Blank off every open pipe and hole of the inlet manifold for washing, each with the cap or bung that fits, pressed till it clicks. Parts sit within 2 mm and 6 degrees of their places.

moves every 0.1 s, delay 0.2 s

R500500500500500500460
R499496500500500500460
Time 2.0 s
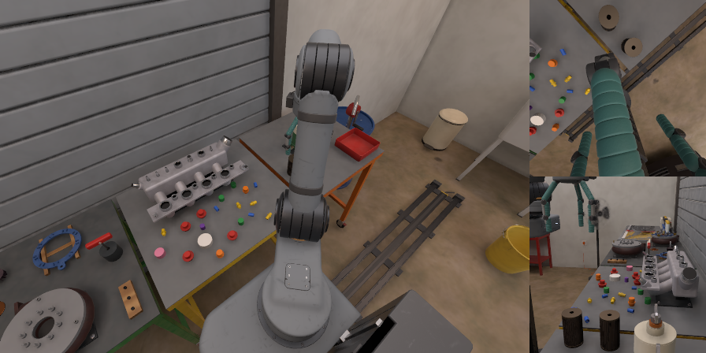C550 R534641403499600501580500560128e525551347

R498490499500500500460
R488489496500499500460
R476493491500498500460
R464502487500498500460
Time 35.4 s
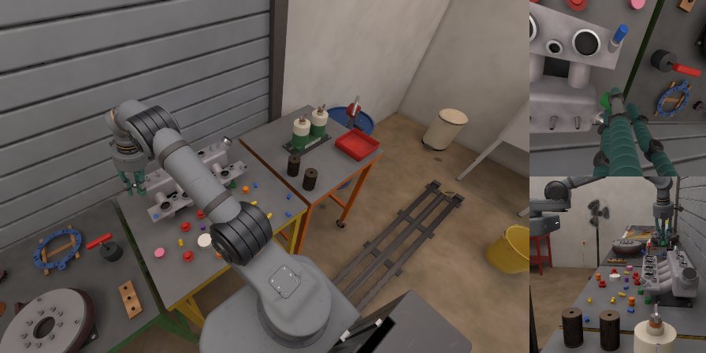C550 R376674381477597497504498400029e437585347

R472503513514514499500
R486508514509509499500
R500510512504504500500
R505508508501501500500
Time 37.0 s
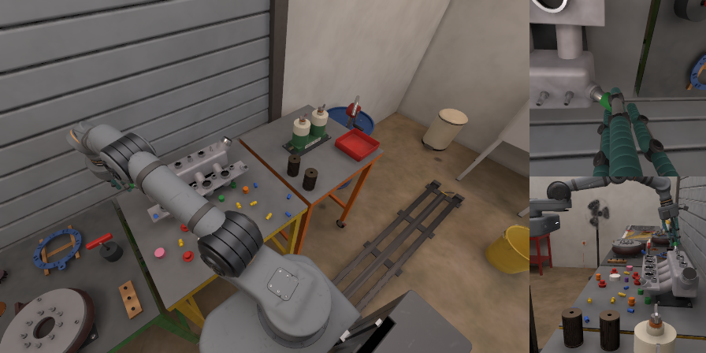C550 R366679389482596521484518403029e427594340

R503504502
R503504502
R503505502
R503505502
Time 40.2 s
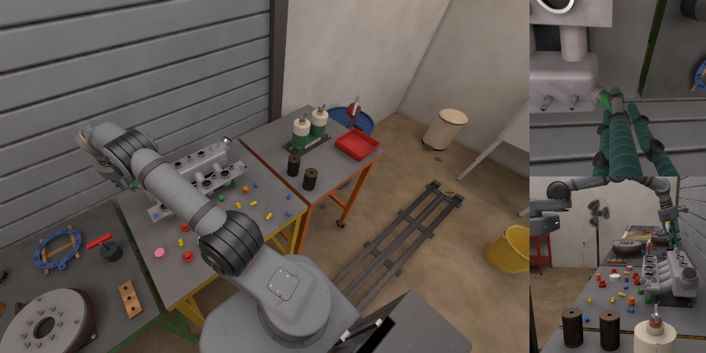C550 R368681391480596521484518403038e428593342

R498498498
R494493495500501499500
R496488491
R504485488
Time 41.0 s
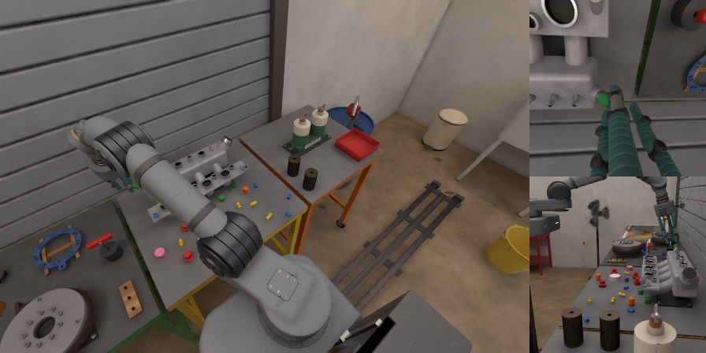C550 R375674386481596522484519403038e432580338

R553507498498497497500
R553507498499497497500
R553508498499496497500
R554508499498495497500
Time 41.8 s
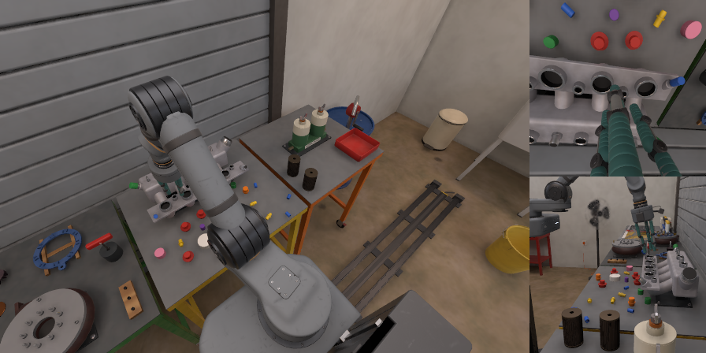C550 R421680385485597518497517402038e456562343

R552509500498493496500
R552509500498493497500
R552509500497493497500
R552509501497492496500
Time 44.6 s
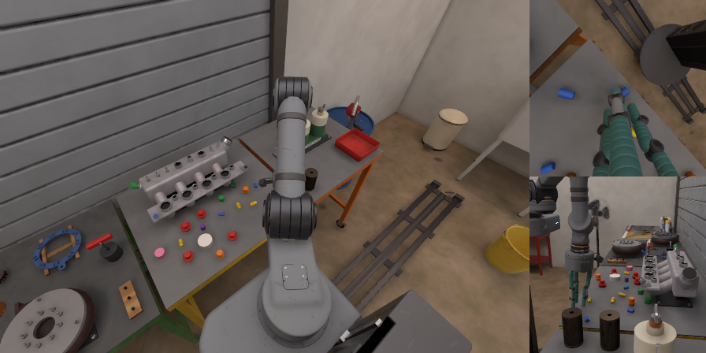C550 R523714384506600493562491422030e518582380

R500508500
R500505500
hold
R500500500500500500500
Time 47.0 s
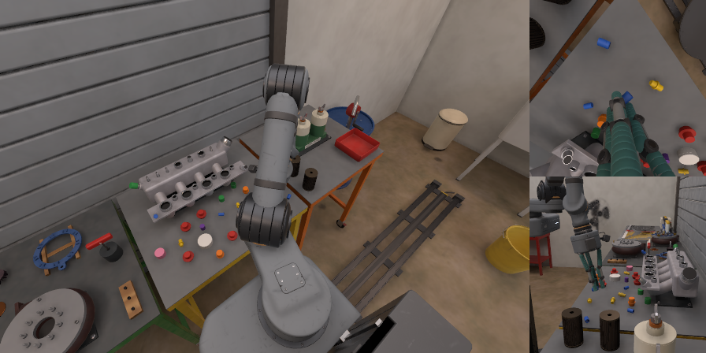C550 R503694399486595529556532424017e510567365

R458477532519501513500
R458477532519501513500
R457478531519501513500
R456479531519501514500
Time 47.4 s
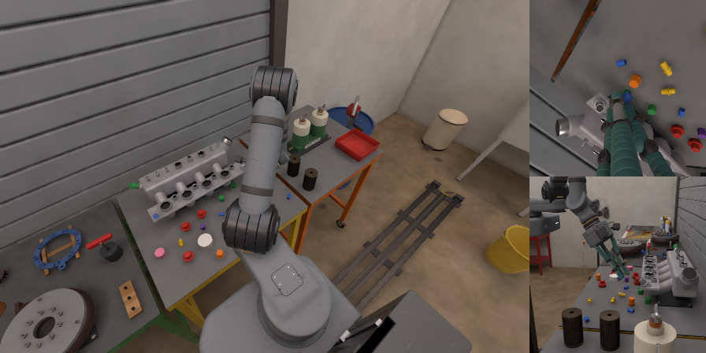C550 R485684413471579555546561436017e504568362

R456479531519501514500
R457479531519501513500
R456480531519501514500
R456482532519501514500
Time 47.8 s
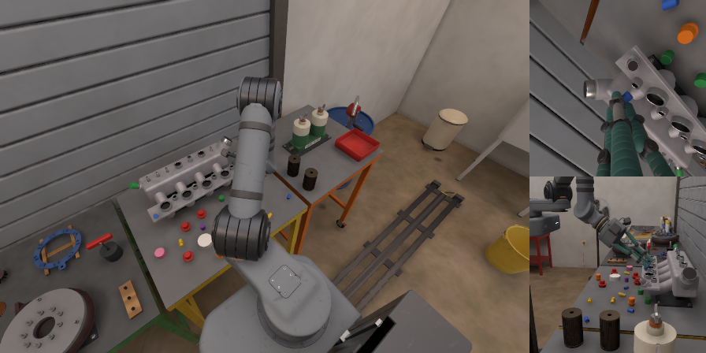C550 R466674427460554574532584456017e495576365

R455485532520501515500
R458491529519500514500
R466501523515500512500
R477510515510500508500
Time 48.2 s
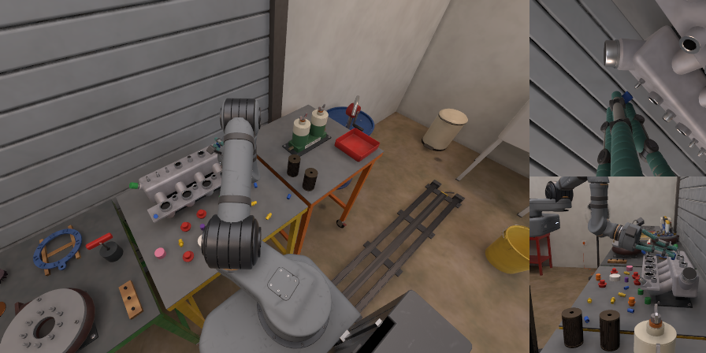C550 R448667441452521585512598483017e483593369

R489514507505500504500
R496513501502500502500
R499508499
hold
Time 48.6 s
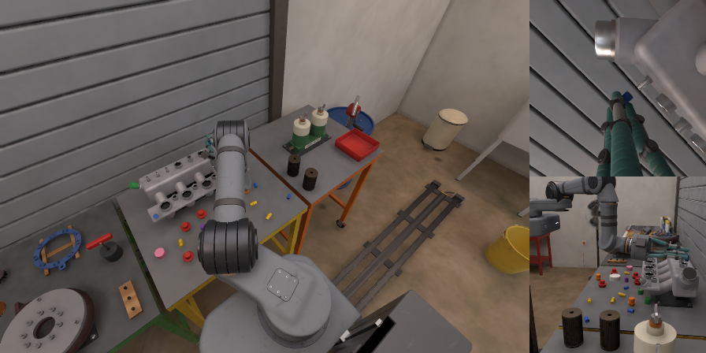C550 R442671445451508587505600493017e478607371

hold
hold
R500501500
R500503500499500500500
R500504500
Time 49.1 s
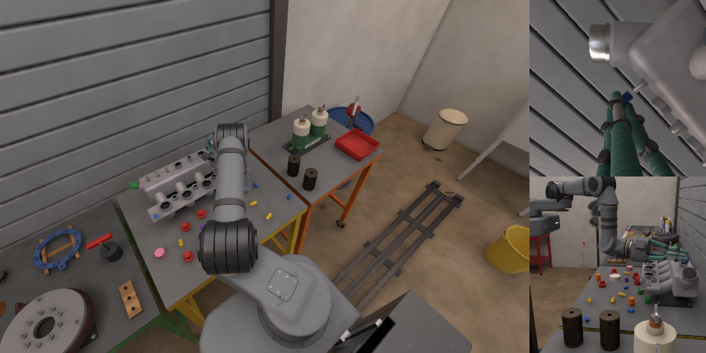C550 R442672445451508587505600493017e478608371

R500505500
R500506499
R500506499
R500506500
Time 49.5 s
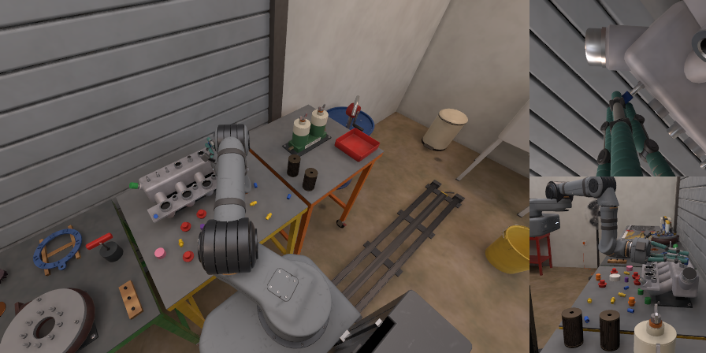C550 R442674444451509587505600492017e478610371

R500506501
R500506500
R500506500
R500506500
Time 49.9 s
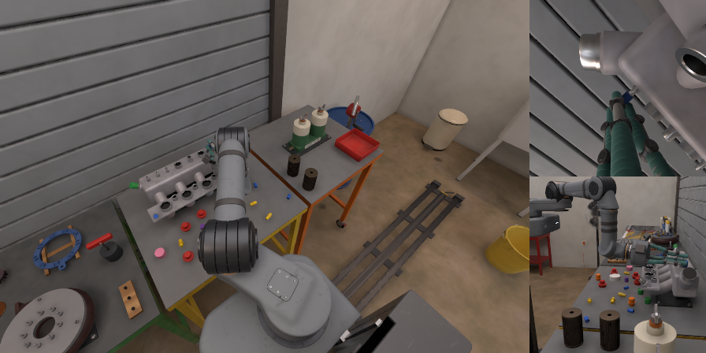C550 R442677444451509587505600492017e478612371

R500505500
R500508501
R500510501
R500512501
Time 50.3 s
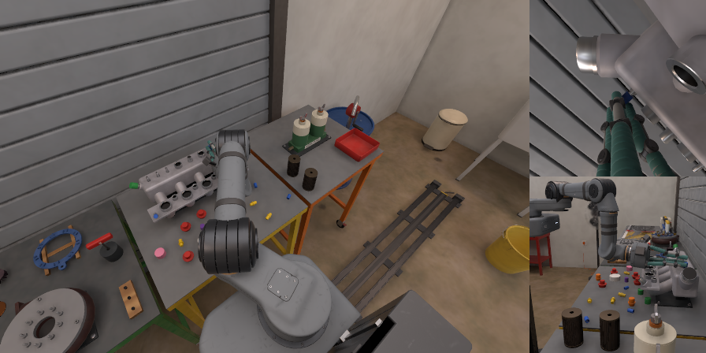C550 R441678445451507587504600494016e478614372

R500515501
R500517501
R500519501
R500522501
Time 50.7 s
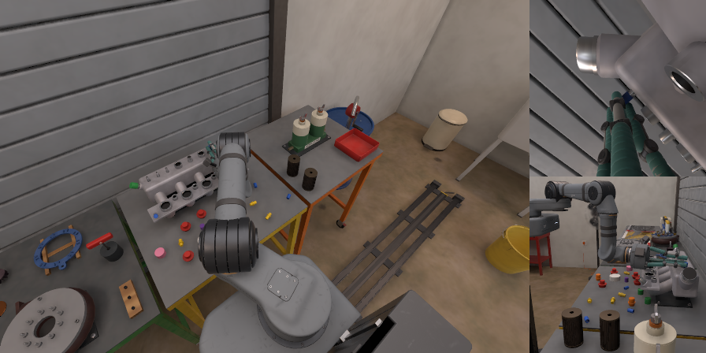C550 R441678446450505587504600497016e478617373

R500523501
R498503504499500500500
hold
hold
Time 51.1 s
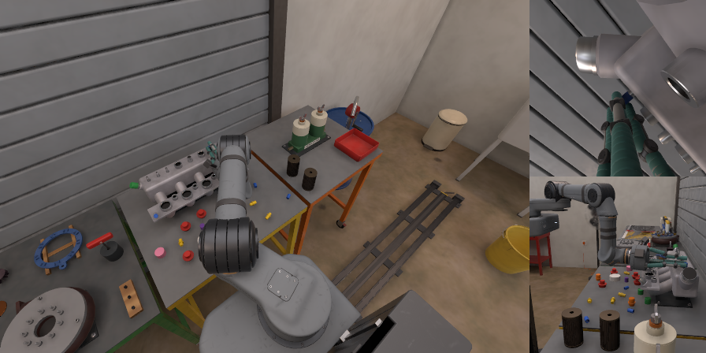C550 R441678445450503587503600498016e478618373

hold
hold
hold
hold
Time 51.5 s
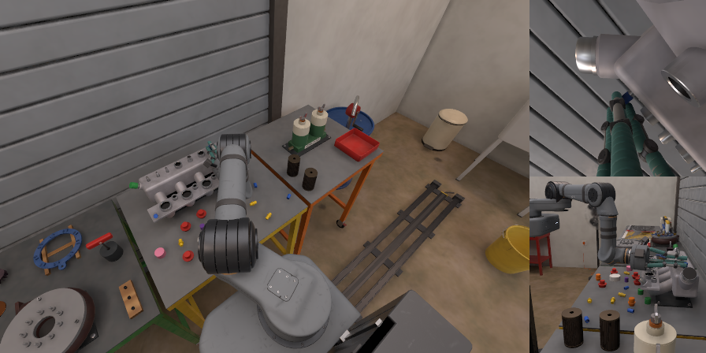C550 R441678445450504587503600497016e479617372

R498502503
hold
hold
R499501501500500500500
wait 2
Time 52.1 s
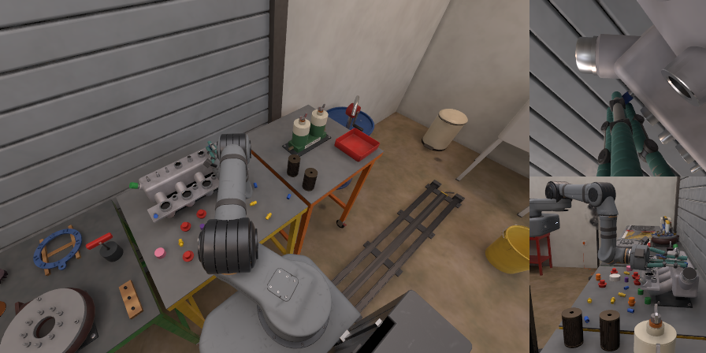C550 R442678445450504587503600497016e479617372

hold
R500500500
hold
hold
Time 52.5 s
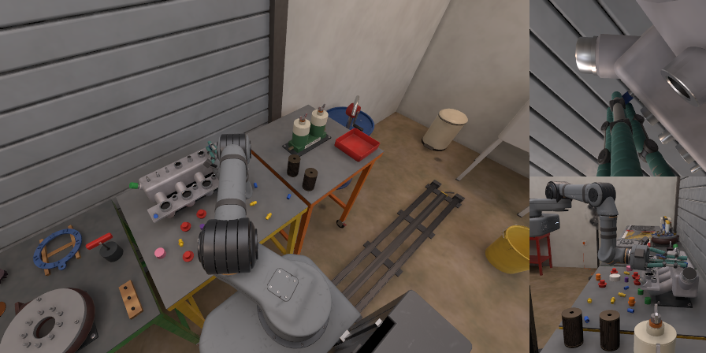C550 R442678444450504587503600497016e479617371

hold
R499501502500500500511
R498501503
R498502503499500499500
hold
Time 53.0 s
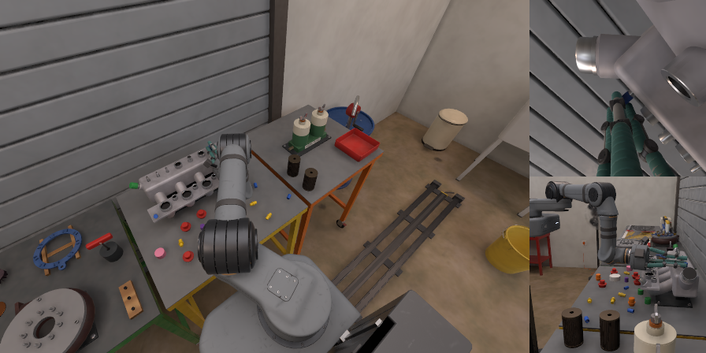C550 R442678445450503587503600498018e479617372

R500500501500500500500
hold
hold
hold
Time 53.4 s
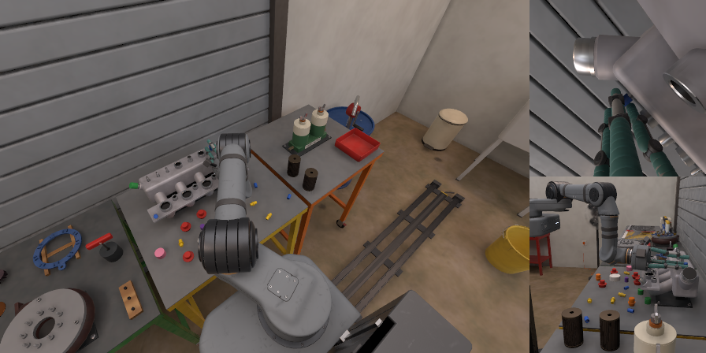C550 R441678445450504587503600497027e479617372

R500494500500500500514
R500486499500500499500
R503480496499500494500
R507478492499500489500
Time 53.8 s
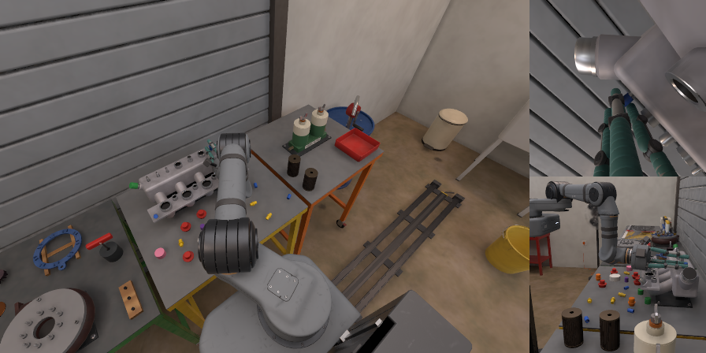C550 R442677445450504587503600497032e479614371

R513484486500500483500
R517494482500499478500
R518500481499498475500
R519503481499497475500
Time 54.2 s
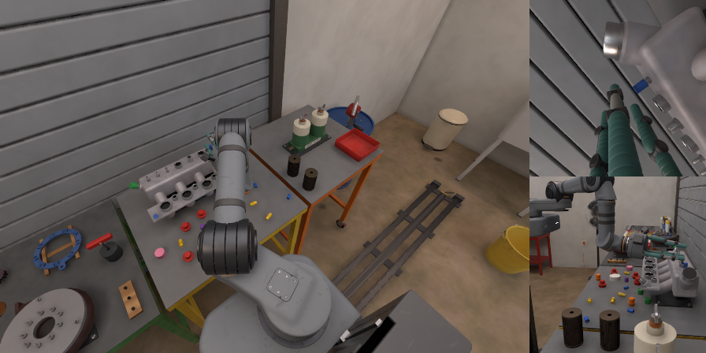C550 R445669440453516587524597495041e481597369

R519506480499496475500
R520508480498495475500
R520509480497494475500
R520510480497493475500
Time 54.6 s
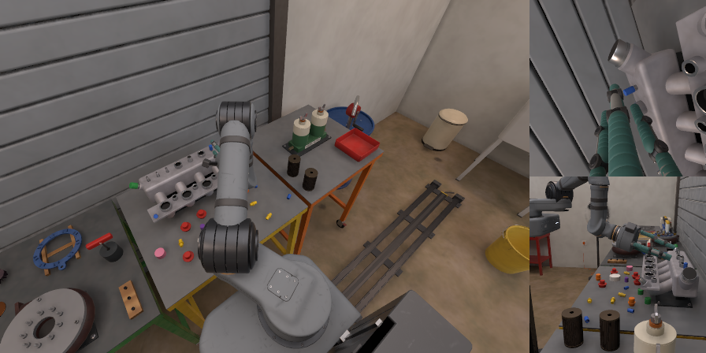C550 R453671431458535584558581495041e485585365

R520511480497492476500
R519512481496491477500
R519513481495490477500
R519514482495490477500e502485491
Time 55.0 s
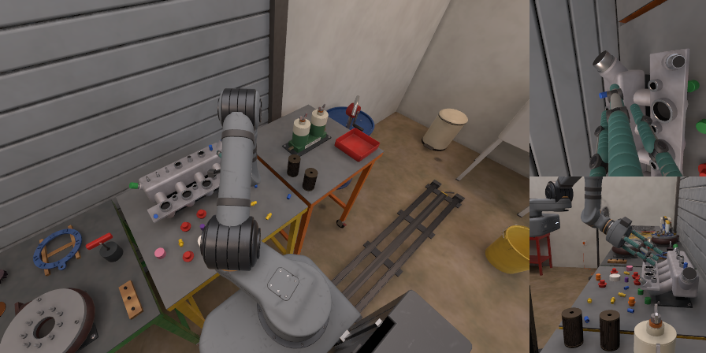C550 R462675422466553578584555500041e488576362

R519514482495489478500e501489487
R519515483494488478500e500491486
R518516484494487479500
R517518486493486479500
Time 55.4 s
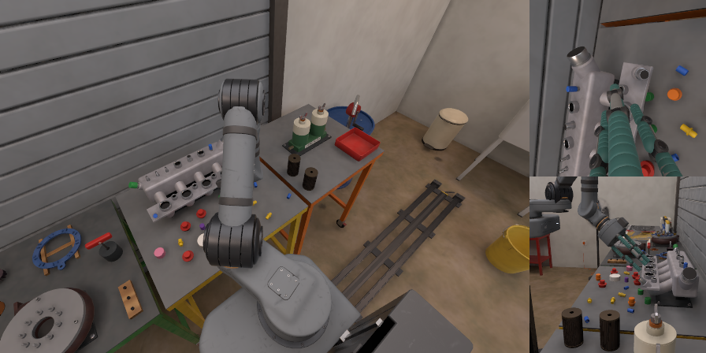C550 R470681414475569568596524512041e489571357

R515520489492486480500
R513521492492485481500
R509522496492485482500
R507522500492485482500
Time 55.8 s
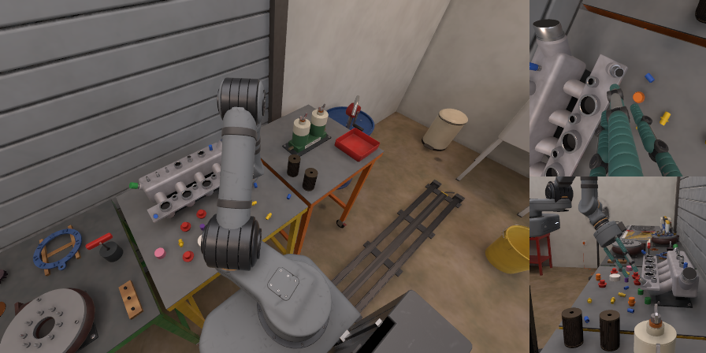C550 R477689408484582555595497531041e488571358

R504522504492487485500
R500521507493490490500
R499517507496494494500
R500513505
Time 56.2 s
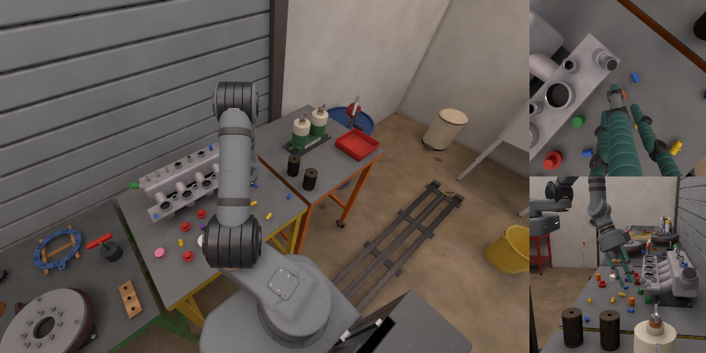C550 R480699409494590542583481552041e484576363

R500507502
hold
hold
R500505502
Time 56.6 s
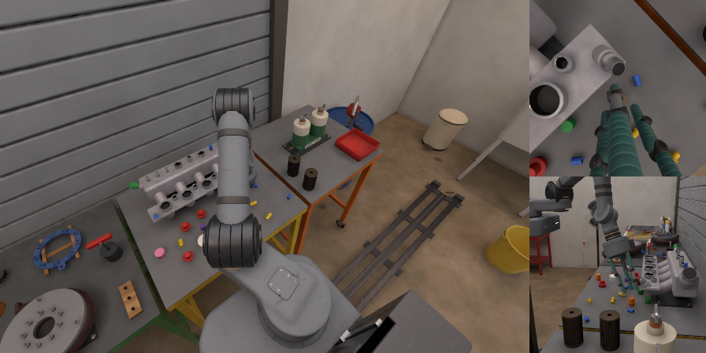C550 R479704411496591540581479556041e483580364

R499511504
R499512505
R499511505501500501500
R499510504
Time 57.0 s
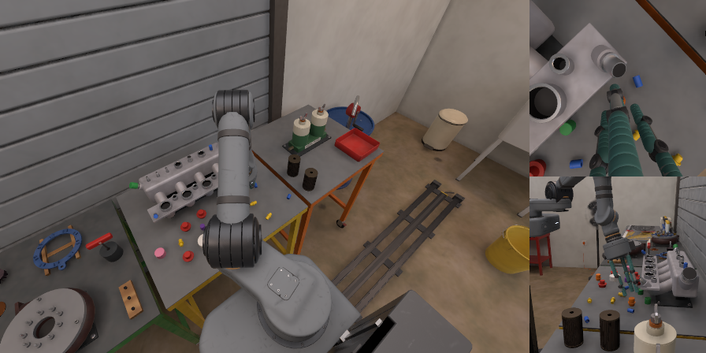C550 R479707412496592540581479555041e483583366

R499510504
R499508504
R500505503
hold
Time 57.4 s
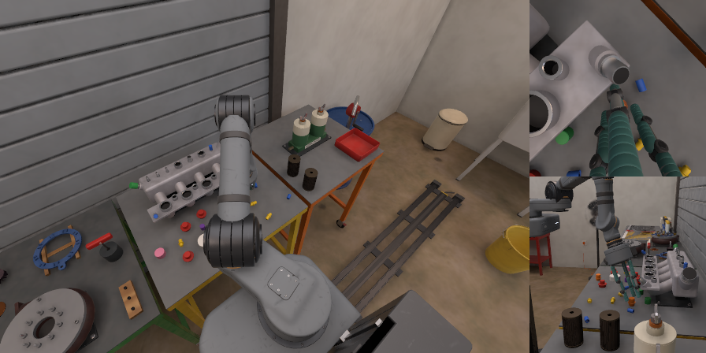C550 R479711414495591541581480555041e483587369

hold
hold
R499500500500500500460
hold
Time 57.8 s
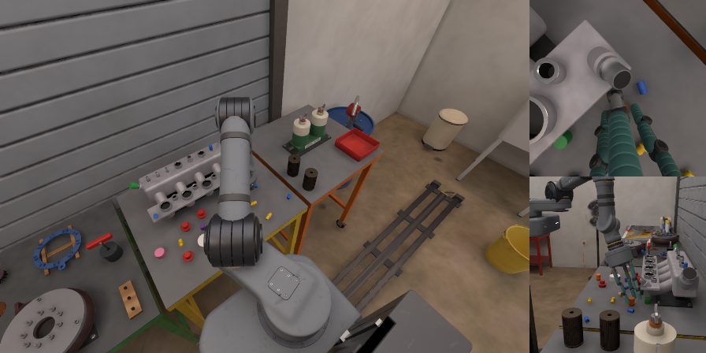C550 R479712414495591541581480555041e483588369

R500500500
hold
hold
hold
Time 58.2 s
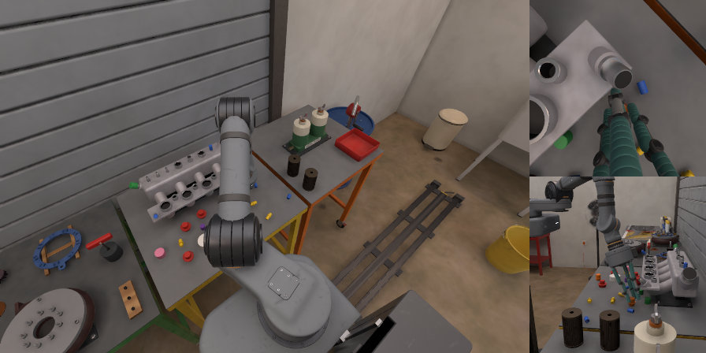C550 R479712414495591541581480555029e483588369

hold
hold
R500497500
R500491500
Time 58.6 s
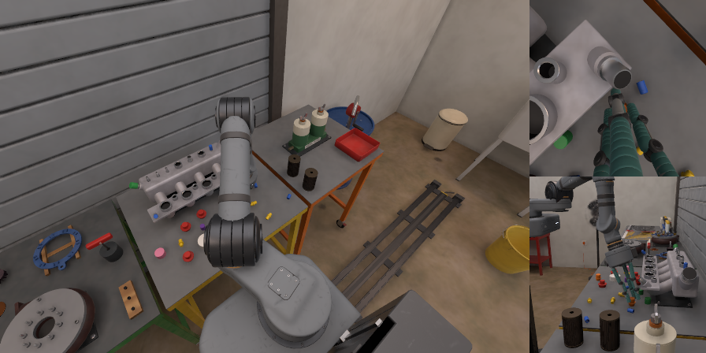C550 R479712414495591541581480555028e483588369

R501482496
R504474492500499500500
R506467485
R505462479499498500500
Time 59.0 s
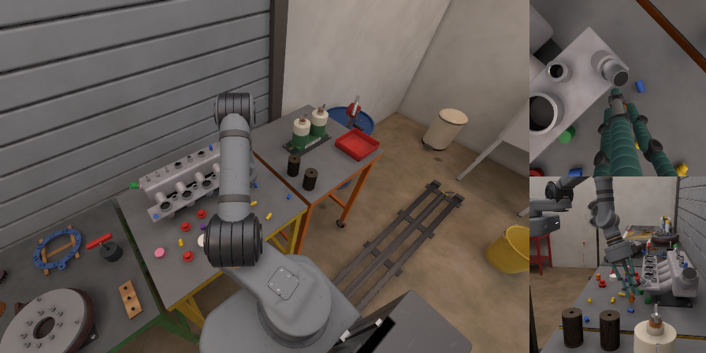C550 R480705413495591541580479556027e484581365

R496459481499497500500
R483459491
R472462502500498500500
R465466511500497500500
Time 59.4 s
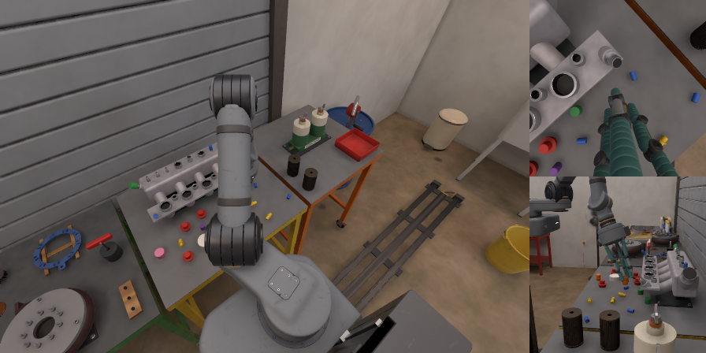C550 R477687406493591541579480558027e483565354

R463470518
R463474523500498500500
R462477525500497500500
R461480527
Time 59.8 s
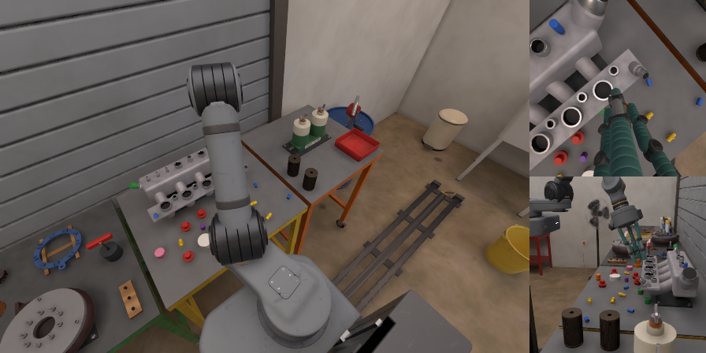C550 R462673413493591540577480561027e476559349

R461484528501498501500
R461487530501497501500
R462491532
R463496535501498501500
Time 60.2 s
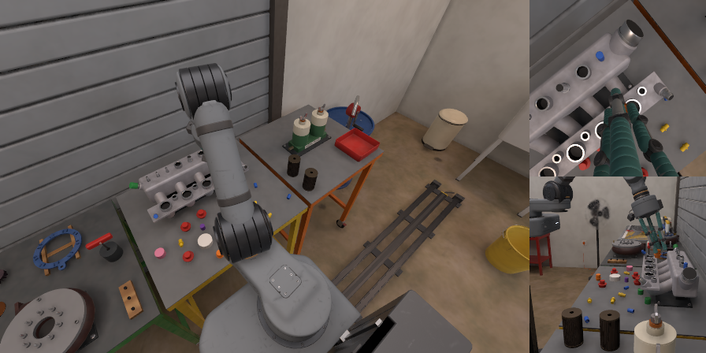C550 R445666425491592539575480564027e470563353

R467503532501498501500
R475510525501498501500
R486514516
R494514508
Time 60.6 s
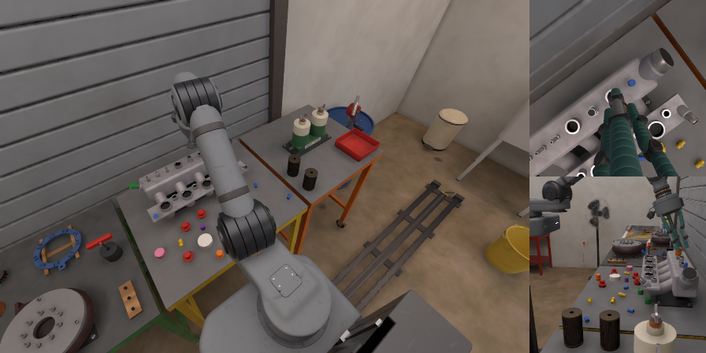C550 R431667438490592538573481566027e463575361

R499510503
hold
hold
hold
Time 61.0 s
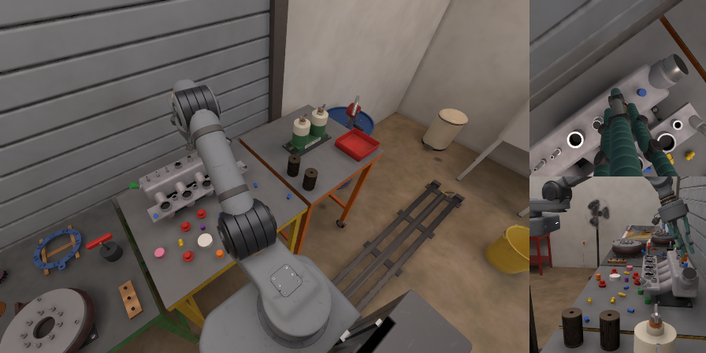C550 R429671440489591539573481566027e462579364

R500501500
R500502500501499499500
R500504501
R500505500
R500506500
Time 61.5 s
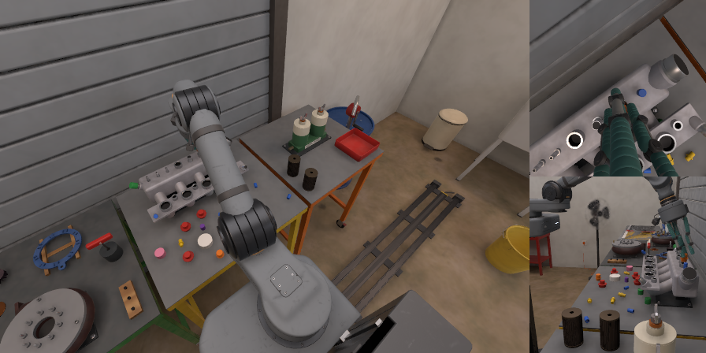C550 R429672440489591540572480566027e462579364

R500506500
R500506500
R500506500
R500508500
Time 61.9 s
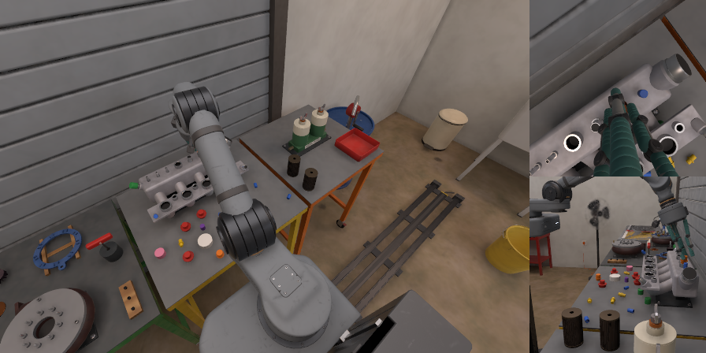C550 R429674440489591540572479566027e461580364

R500510500
R500511500
R500512500
R500514500
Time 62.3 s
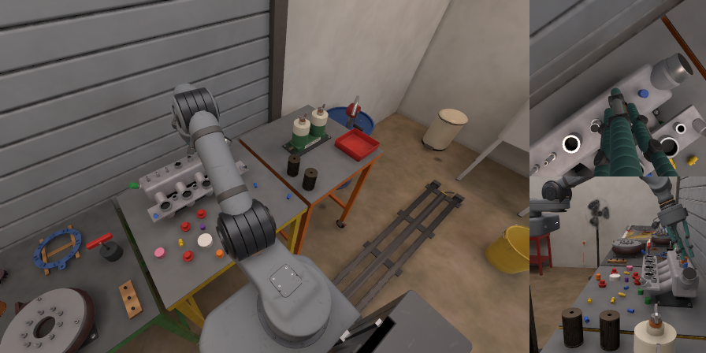C550 R429675441489591541572479566027e461581365

R500517500
R500518500
R500519500
R500520500
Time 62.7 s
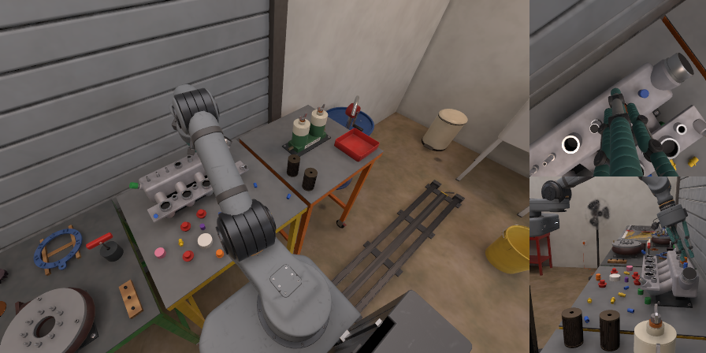C550 R429676441489590541572479566027e460581366

R500522500
R498504504499500500500
hold
hold
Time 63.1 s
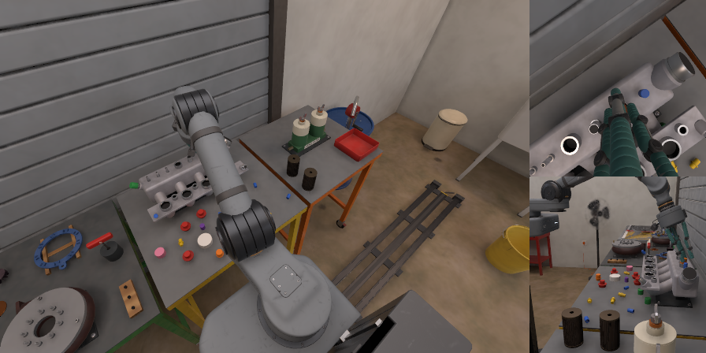C550 R428676442488590542572479566027e460581366

hold
hold
R498503503501500500500
R499502502500500500500
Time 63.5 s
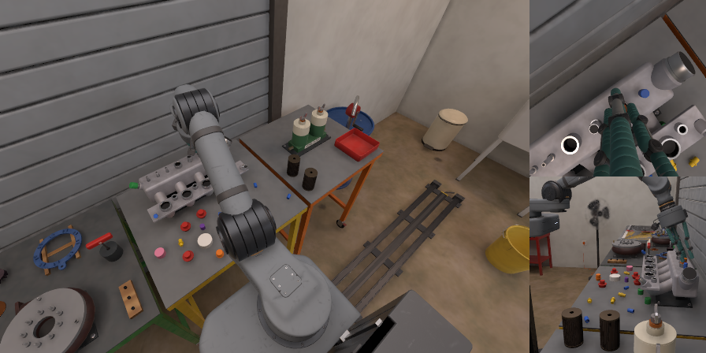C550 R429676441489591541572479566027e461581365

hold
hold
hold
R500501501
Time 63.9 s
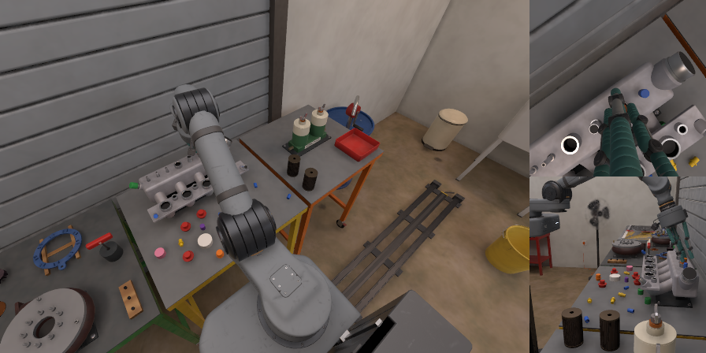C550 R429676440489591541572479566027e461581365

hold
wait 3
R500500500
hold
hold
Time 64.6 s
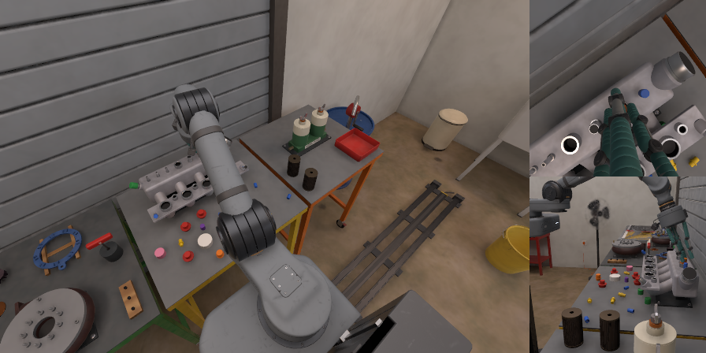C550 R429676440489591541572479566027e461580364

hold
R500500500500500500510
hold
hold
hold
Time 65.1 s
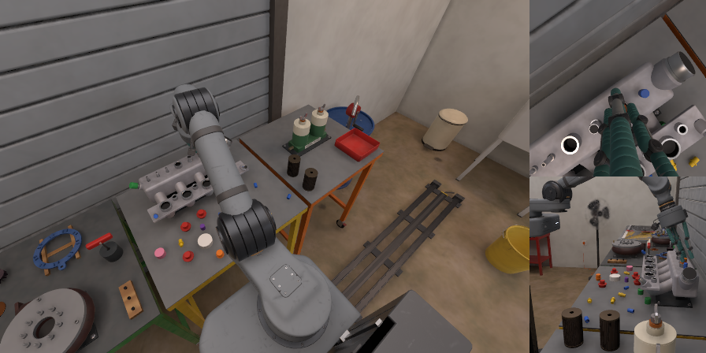C550 R429676440489591541572479566031e461580364

R500498500
R500492501501500500500
R501486499502498500500
R506481492503494499500
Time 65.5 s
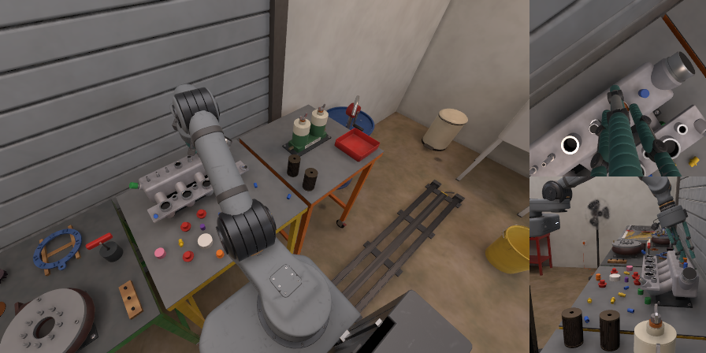C550 R429675440489591541572479566037e462579364

R512480486504489498500
R518487481506483496500
R523496477509479494500
R525503476510478494500
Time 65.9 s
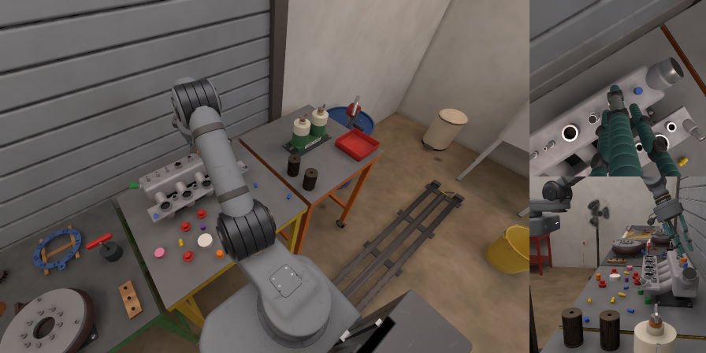C550 R433668436485588545563474573037e467569358

R524506475510477493500
R525509475510477493500
R524512474511478493500
R524513476512479492500
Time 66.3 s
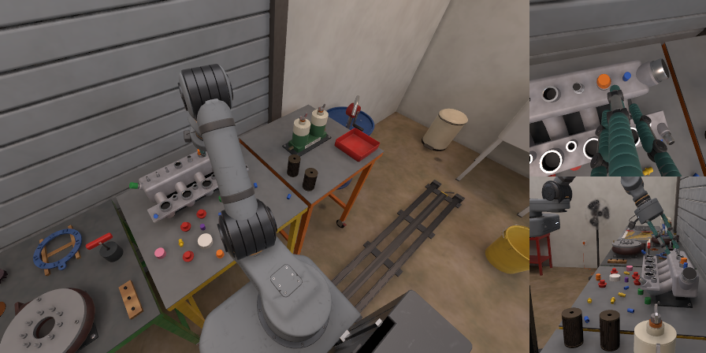C550 R444668426477582552532455584038e474561352

R524514477512479491500
R525516479513480491500
R525517480514480491500
R525518481514480491500
